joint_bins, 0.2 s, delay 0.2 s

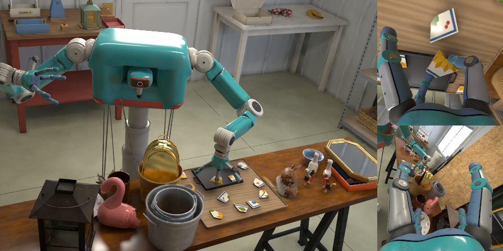R joints 8 49 26 116 132 -78 48, 352 -310 439, 20 98 -7, 98 -20 -5, 126, tips 0 -73 123, 72 0 123, 0 72 123, -72 0 123. L joints 20 52 -28 106 -125 97 23, 382 366 70, -3 1 -100, 97 -23 -3, 45, tips 0 29 124, 91 0 113, 0 -29 123, -91 0 113. Torso joints 499. Base. Camera 1856 42 1215, -85 10 -51, 5 99 11

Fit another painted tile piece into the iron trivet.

128 128 128 128 128 128 128 255 128 128 128 128 128 128 128 128 128 128 128 128 106 155 126 145 132 106 69 60 128 128 128 128 128 128 128 128 128 128 128 128 128 128 128 128
